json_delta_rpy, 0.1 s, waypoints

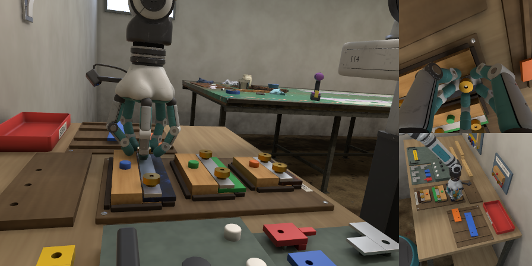R 638 13 36, 1 0 -100, -96 -27 -1, 36, tips 0 -25 146, 25 -8 146, 16 21 146, -16 21 146, -25 -8 146. Base. Camera 672 543 195, -24 -94 -23, -97 23 8

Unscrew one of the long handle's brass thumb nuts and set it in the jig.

{"arm": {"position": {"x": -1.7, "y": 0.5, "z": 1.9}, "rotation": {"roll": 0.0, "pitch": 0.5, "yaw": 0.0}, "grip": 0.24, "thumb": {"thumb_x": 0.0, "thumb_y": -2.7, "thumb_z": 1.0}, "index": {"index_x": 0.4, "index_y": -0.3, "index_z": 0.3}, "middle": {"middle_x": 0.2, "middle_y": 0.3, "middle_z": 0.1}, "ring": {"ring_x": -0.2, "ring_y": 0.2, "ring_z": 0.1}, "little": {"little_x": -0.1, "little_y": 0.1, "little_z": 0.1}}, "base": {"forward": 0.0, "left": 0.2, "turn_left": 0.0}}
